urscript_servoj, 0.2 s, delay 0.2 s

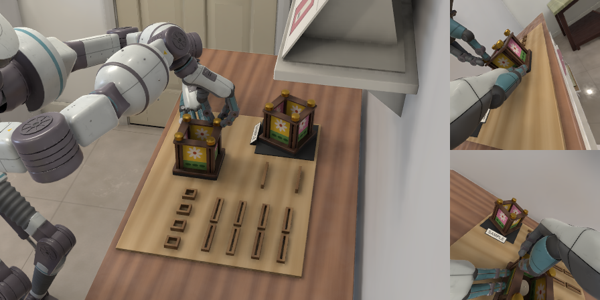R joints 143 1 -87 95 71 -82 80, 659 321 140, 1 3 -100, 96 29 2, 10, tips 21 41 153, 33 66 153, 9 78 155. L joints 15 69 36 130 90 -71 -22, 544 411 0, 18 5 -98, -66 75 -8, 36, tips 73 -128 92, 38 -178 119, 6 -190 125. Torso joints 286. Base. Camera 1351 -858 1114, -39 68 -62, 87 49 0
servoj([2.4998, 0.0142, -1.5255, 1.6516, 1.2329, -1.4368, 1.4011]) # right
rq_move(233) # right
set_thumb([0.021, 0.041, 0.153]) # right
set_index([0.033, 0.066, 0.153]) # right
set_middle([0.009, 0.078, 0.155]) # right
servoj([0.2625, 1.2093, 0.6347, 2.2766, 1.5624, -1.2366, -0.3908]) # left
rq_move(178) # left
set_thumb([0.073, -0.128, 0.092]) # left
set_index([0.038, -0.178, 0.119]) # left
set_middle([0.006, -0.190, 0.125]) # left
set_torso([0.286])
set_base([0.000, 0.000, 0.0000])

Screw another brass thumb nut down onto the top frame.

servoj([2.5894, -0.1738, -1.6105, 1.4455, 1.3600, -1.8098, 1.9995]) # right
rq_move(255) # right
set_thumb([0.023, 0.052, 0.150]) # right
set_index([0.033, 0.064, 0.153]) # right
set_middle([0.009, 0.070, 0.152]) # right
servoj([0.2635, 1.2745, 0.5957, 2.2754, 1.5492, -1.2439, -0.3633]) # left
rq_move(210) # left
set_index([0.040, -0.176, 0.121]) # left
set_middle([0.010, -0.184, 0.131]) # left
set_torso([0.285])
